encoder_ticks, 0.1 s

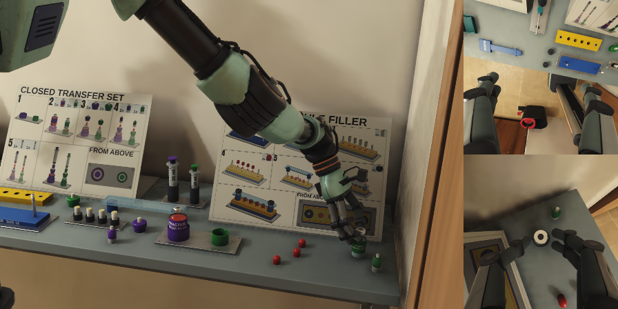R joints 1 44 58 15 -75 -163, 299 -702 58, -26 -46 -85, -87 50 0, 32, tips 0 -24 146, 12 25 147, -12 25 146. L joints -35 138 121 -67 36 -55, 411 361 316, 0 0 -100, 0 -100 0, 126, tips 0 75 145, 12 -74 147, -12 -74 147. Torso joints 932. Base. Camera -756 -490 604, 94 6 -34, 7 -100 2
2060,2549,2710,2223,1191,193,32,0,-24,146,12,25,147,-12,25,146,1645,3621,3420,1284,2458,1423,126,0,75,145,12,-74,147,-12,-74,147,932,0,0,2048

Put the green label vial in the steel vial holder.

2070,2542,2680,2212,1215,188,22,0,-18,146,12,20,147,-12,20,146,1645,3622,3420,1285,2458,1423,126,0,75,145,12,-74,147,-12,-74,147,932,0,0,2048
